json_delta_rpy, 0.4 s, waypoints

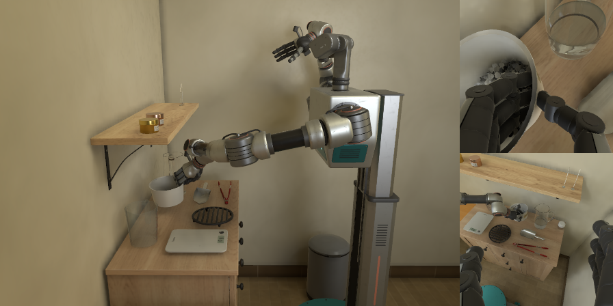R 227 -382 667, 81 22 -54, 34 -93 13, 126, tips 0 -75 145, 23 74 147, 0 74 147, -23 74 147. L 709 -132 116, 57 -38 -73, -73 -64 -23, 0, tips 0 7 141, 23 -12 146, 0 -8 145, -23 -8 145. Base. Camera 440 1443 677, 3 -97 -26, -100 -3 -1

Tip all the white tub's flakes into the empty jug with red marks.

{"right": {"position": {"x": -1.1, "y": 1.0, "z": 0.5}}, "left": {"position": {"x": -62.6, "y": 51.4, "z": 43.6}, "rotation": {"roll": -1.4, "pitch": 0.1, "yaw": 0.5}, "thumb": {"thumb_x": 0.0, "thumb_y": -20.8, "thumb_z": -12.2}, "index": {"index_x": 0.0, "index_y": 17.9, "index_z": -7.9}, "middle": {"middle_x": 0.0, "middle_y": 11.8, "middle_z": -5.1}, "ring": {"ring_x": 0.0, "ring_y": 9.7, "ring_z": -4.3}}, "base": {"forward": 0.0, "left": 0.2, "turn_left": 0.0}}
